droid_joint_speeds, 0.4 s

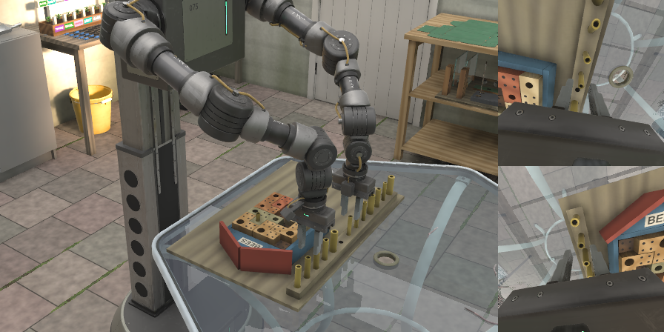R joints 72 13 -105 61 -65 -6 51, 572 -159 851, 0 0 -100, -100 2 0, 34. L joints 73 -1 -117 50 -59 3 55, 571 80 828, 0 0 -100, 100 -2 0, 30. Torso joints 871. Base. Camera 1184 -1312 1772, -50 72 -47, 82 57 1

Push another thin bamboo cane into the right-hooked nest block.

[0.00, 0.00, 0.00, 0.00, 0.00, 0.00, 0.00, 0.70, -0.09, -0.07, -0.05, -0.20, 0.06, 0.06, -0.08, 1.00, 0.000, 0.000, 0.000, 0.000]
